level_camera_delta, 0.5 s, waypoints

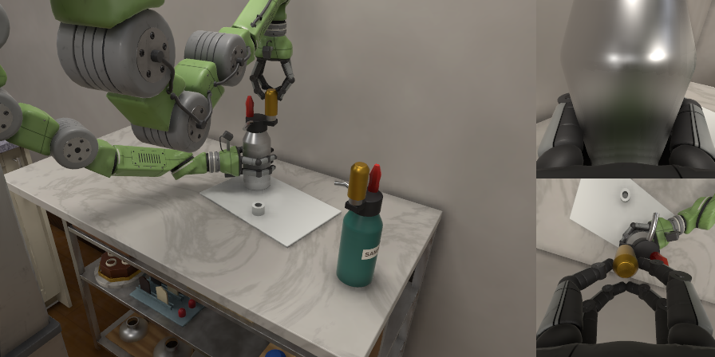R 21 348 1084, 1 100 0, -98 1 20, 28, tips 18 -22 146, 18 22 146, -18 6 141, -18 -6 141. L 21 546 1091, 98 0 18, 18 0 -98, 30, tips 19 27 143, 18 -19 143, -18 -20 143, -18 19 143. Base. Camera 1556, 1 49 87, 100 -2 0

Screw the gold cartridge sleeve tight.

R514500486501633501485t500515495i500478492m500495498r500505498 L499500500500500500485t500471487i501528490m501529490r501473490 B500500500
